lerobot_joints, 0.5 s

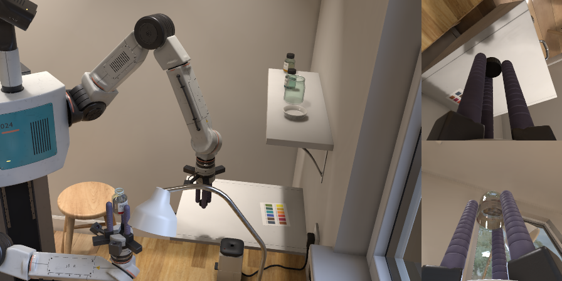R joints 38 -1 124 65 66 -110 -35, 578 82 370, 0 0 100, -35 -94 0, 41. L joints 152 23 -24 117 -8 -32 106, 459 478 148, 0 1 -100, -91 -43 0, 29. Torso joints 703. Camera 1595 -473 1202, -67 57 -48, 62 78 5
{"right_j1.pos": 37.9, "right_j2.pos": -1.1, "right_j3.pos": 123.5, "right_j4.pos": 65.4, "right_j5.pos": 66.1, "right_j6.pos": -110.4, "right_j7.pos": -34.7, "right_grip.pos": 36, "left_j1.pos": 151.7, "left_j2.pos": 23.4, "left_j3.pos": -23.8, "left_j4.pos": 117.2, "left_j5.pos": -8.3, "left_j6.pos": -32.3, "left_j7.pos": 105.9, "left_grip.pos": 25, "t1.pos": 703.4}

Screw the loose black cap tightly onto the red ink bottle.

{"right_j1.pos": 37.9, "right_j2.pos": -1.1, "right_j3.pos": 123.5, "right_j4.pos": 65.3, "right_j5.pos": 66.1, "right_j6.pos": -110.5, "right_j7.pos": -34.7, "right_grip.pos": 28, "left_j1.pos": 156.2, "left_j2.pos": 16.5, "left_j3.pos": -16.1, "left_j4.pos": 110.5, "left_j5.pos": 0.9, "left_j6.pos": -49.1, "left_j7.pos": 115.3, "left_grip.pos": 0, "t1.pos": 704.3}
